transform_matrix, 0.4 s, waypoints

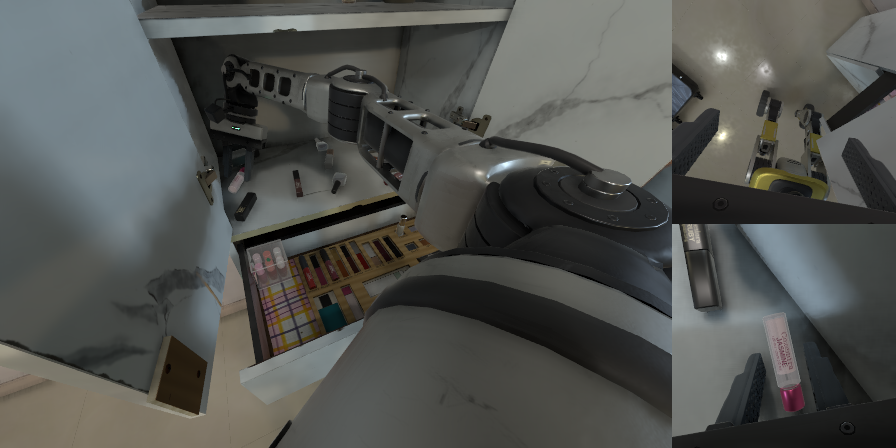R 589 -285 998, -4 40 -92, 79 58 21, 35. L 385 165 1270, 0 -2 -100, 9 -100 2, 110. Base. Head -50 45. Camera 92 -62 1314, 45 -54 -71, -77 -64 0
right matrix: -0.612 0.790 -0.043 0.589 0.715 0.576 0.396 -0.285 0.337 0.212 -0.917 0.998; gripper: 0.035
left matrix: 0.996 0.086 -0.002 0.385 0.086 -0.996 -0.019 0.165 -0.003 0.019 -1.000 1.270; gripper: 0.110
base: 0.000 0.000 0.000
head: -0.874 0.785

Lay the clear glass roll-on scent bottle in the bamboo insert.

right matrix: -0.613 0.789 -0.042 0.589 0.715 0.576 0.396 -0.285 0.337 0.213 -0.917 0.991
left matrix: 0.996 0.086 -0.001 0.385 0.086 -0.996 -0.019 0.165 -0.003 0.019 -1.000 1.270
head: -0.872 0.785
